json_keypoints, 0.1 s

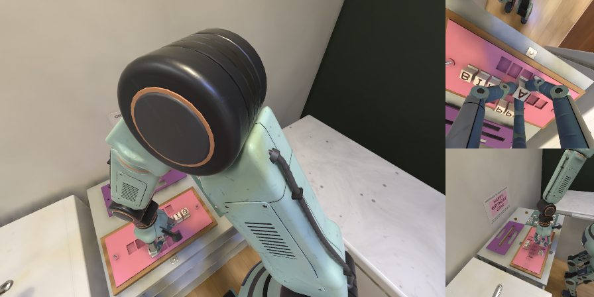R 318 218 909, 1 -1 -100, -1 100 -1, 21, tips 0 -16 144, 18 9 145, -17 8 145. Base. Camera 36 165 1544, 56 -39 -73, -57 -82 0
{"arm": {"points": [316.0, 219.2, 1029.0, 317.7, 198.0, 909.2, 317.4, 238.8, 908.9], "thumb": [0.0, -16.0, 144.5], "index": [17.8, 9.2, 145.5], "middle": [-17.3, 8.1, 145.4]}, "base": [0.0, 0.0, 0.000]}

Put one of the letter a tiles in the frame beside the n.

{"arm": {"points": [311.6, 229.0, 1010.0, 312.7, 216.7, 890.0, 312.5, 241.5, 890.1], "thumb": [0.0, -13.5, 143.4], "index": [5.8, 7.2, 141.5], "middle": [-6.4, 6.5, 140.7]}}
